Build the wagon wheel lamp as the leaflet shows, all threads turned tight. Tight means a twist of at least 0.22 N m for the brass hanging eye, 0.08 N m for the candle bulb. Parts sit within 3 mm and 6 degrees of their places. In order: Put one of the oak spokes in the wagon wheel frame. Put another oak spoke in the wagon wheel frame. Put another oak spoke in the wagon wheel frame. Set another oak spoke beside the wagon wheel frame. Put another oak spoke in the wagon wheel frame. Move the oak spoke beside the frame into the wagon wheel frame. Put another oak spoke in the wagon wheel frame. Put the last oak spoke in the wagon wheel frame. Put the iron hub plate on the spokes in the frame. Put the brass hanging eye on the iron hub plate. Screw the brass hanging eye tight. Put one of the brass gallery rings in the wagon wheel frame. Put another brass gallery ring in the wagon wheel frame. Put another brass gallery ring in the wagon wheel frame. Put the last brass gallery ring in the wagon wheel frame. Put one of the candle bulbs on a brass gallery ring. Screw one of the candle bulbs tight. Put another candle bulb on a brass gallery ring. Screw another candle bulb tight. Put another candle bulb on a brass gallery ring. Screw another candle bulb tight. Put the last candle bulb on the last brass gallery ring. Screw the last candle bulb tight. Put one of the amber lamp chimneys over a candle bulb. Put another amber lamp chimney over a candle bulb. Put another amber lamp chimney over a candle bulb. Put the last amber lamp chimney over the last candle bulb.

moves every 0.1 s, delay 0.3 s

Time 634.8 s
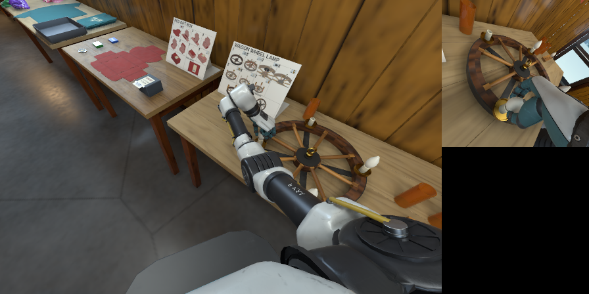C552 R552649381500600500595500470026t515526624i524566625m506567626r490542556l478541551e533606308

R500498498500491500500t499500500i499500500m500501500
R500498498500474500500t500498500i500502500m500502500
R499498499500456500500t500496500i500504500m500505500
R499499498501447500500i501504500
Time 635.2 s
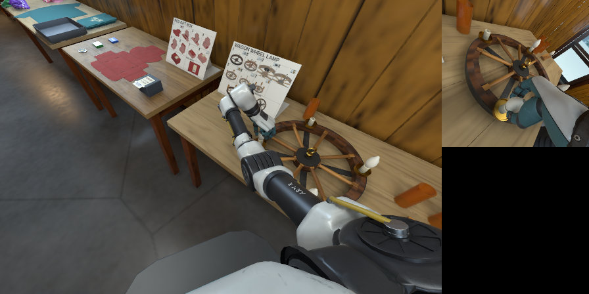C552 R552649381500600500595500470026t515525624i524566625m506567626r490542556l478541551e533606308

R499498498501444500500
R500498499500444499500i500503500m500502500r500499504l500500502
R500498500500444499500l500499503
R499499499500444500500i499501500r500497504l501498506
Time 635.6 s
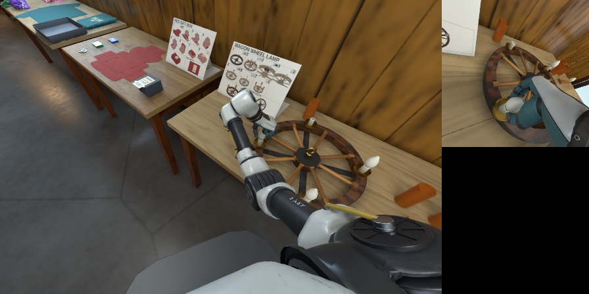C552 R552650381499600500595501530035t516521624i525571625m506572626r490542556l478541551e539620293

R499498499501445500500r500499505
R499498498501444500500m501500500l500500503
R499498498500444500500r500501503l500500502
R499498499500444500500t499500500r500500502l500500502
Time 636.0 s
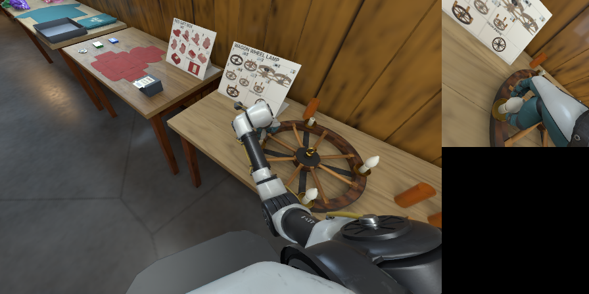C552 R552650381500600500547500588037t516521624i524573625m506573626r490540561l479540555e554626283

R499498499500445501500r500500502l501499502
R500498499500446501500l500500501
R500498499499447501500l500500501
R500498500499447500500
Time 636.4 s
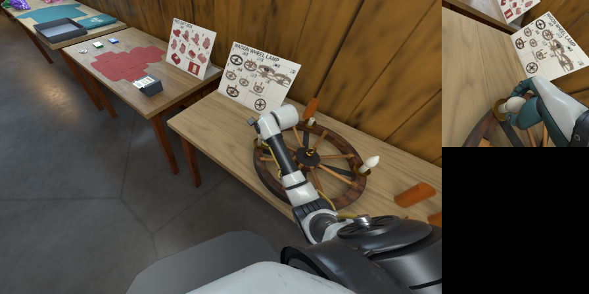C552 R551649381501600501472500596037t515521624i524573625m507573626r490540565l479540558e574621283

R500498500499447501500
R500498500500447501500
R500498499500447500500
R499497499500452500500
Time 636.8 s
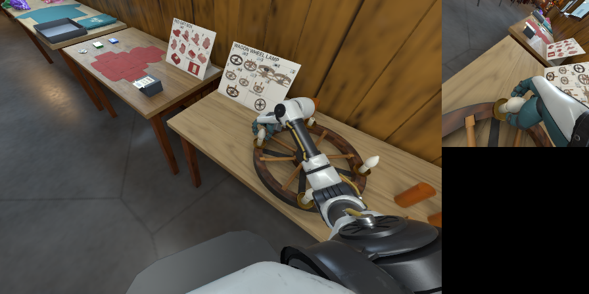C552 R551650381501600500420501560037t515521624i524573625m507573626r490540566l479539559e579614291

R498497498500461500500
R499497498500468500500
R500497498500471500500
R499497498500481500500
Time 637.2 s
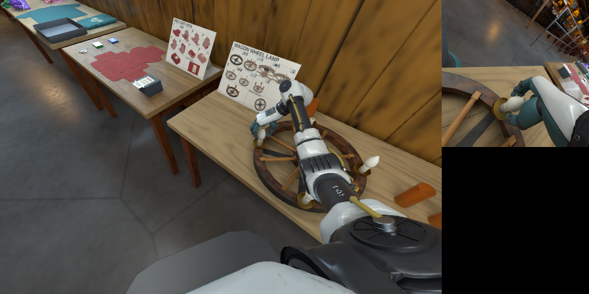C552 R552650381500600501401500487037t515521624i524573625m507573626r490540566l479539560e566601310

hold
hold
hold
R500498497
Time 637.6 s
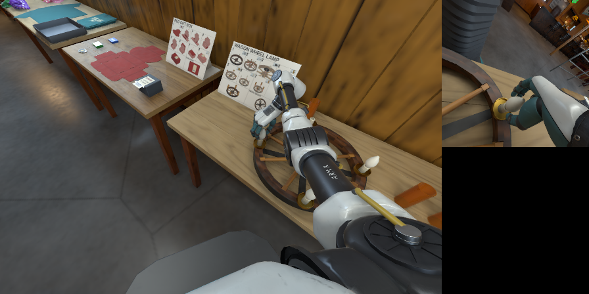C552 R552649381499600500410499457037t515521624i524573625m507573626r490540566l479539560e558591318

Rt500505500i500495500m500494500
R499498498500503499500
R499498498500508499500t500505500i500495500m500494500
R500498498500518500500t501500500i500495500m500499500
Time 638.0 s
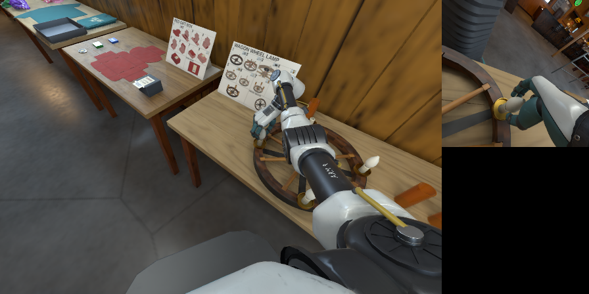C552 R552649381499600500410500456037t515521624i524573625m507573626r490540566l479539560e558591318

R501498498501528500500t500501500i500499500m500498500
R500498498501533500500t501506498i499497499m500496498l500500499
R499498498500530501500t501512497i499495498m499493497r500500497l500500497
R499498498500523501500t501515496i499493498m499491497l501500497
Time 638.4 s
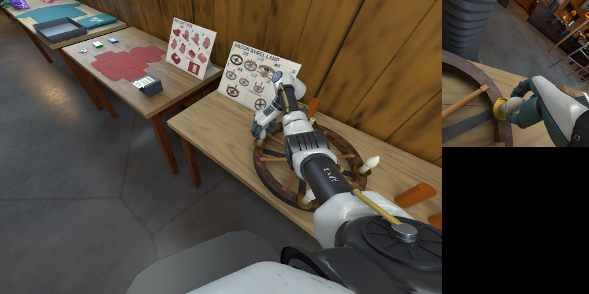C552 R552650381500600500404500471029t515524625i524567626m507568626r490540566l479539560e565599312

R499497499500519501500t502514497r500500497
R499497499501518500500r500500497l501501498
R499497499501518500500l500500498
R499497499500518500500m500493497r500500497l500500498
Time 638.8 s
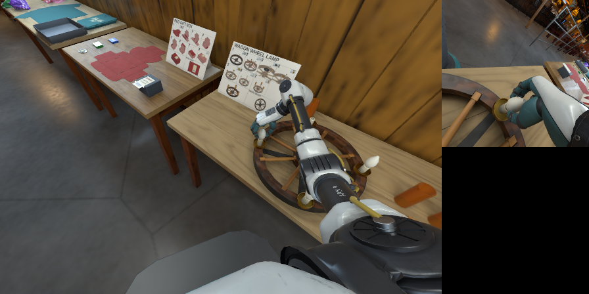C552 R552650381500600500400500508026t514526624i524567625m506567626r490540563l479539557e573607303

R499498499500527500500r500500497l500500498
R499498499500540500500
R499498498501549500500t500514497r500501497l500501498
R499498498501553501500
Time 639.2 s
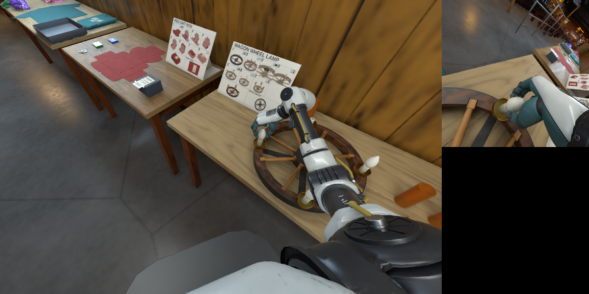C552 R551650381500600500406500534026t515526624i524567625m506567626r491540560l479540555e578611296

R499498499500554501500
R499498500500555501500i499493498r499501499l500501499
R499498500500555500500
R500498499500556499500
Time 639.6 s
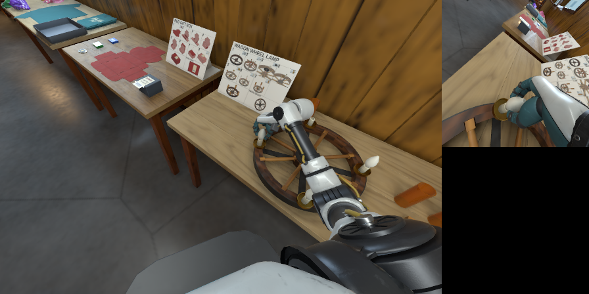C552 R551650381500600500447500585026t514526624i524567625m506568626r491541557l479541552e577620284

R500498499500556499500r500502499l500500499
R500498499500556499500
R500498499500550499500
R500498499500536499500
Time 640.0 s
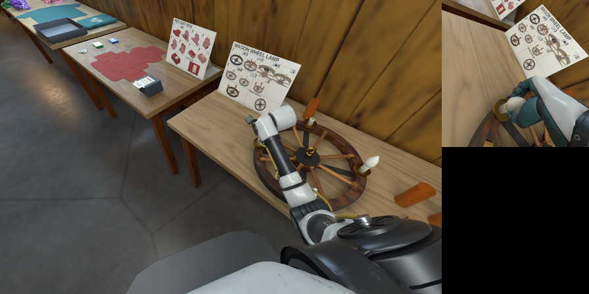C552 R552650381499600500510500599026t514526624i524567625m506567625r490541557l478542552e563626281

R500497499500525499500
R500497499500519500500
R500498499500518500500
R500498499500518500500
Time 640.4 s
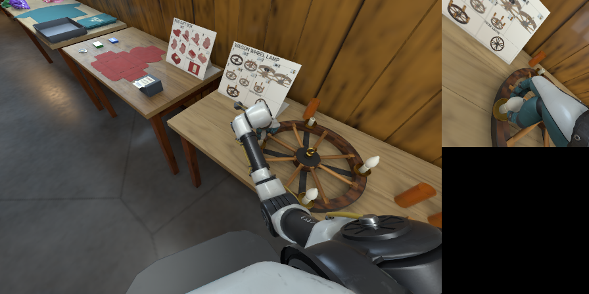C552 R552650381500600501572500569026t514526624i524567625m506567625r490543556l478541551e544624287

R500498498500525500500
R500498499500538500500
R500498499500549500500
R500498499500555500500
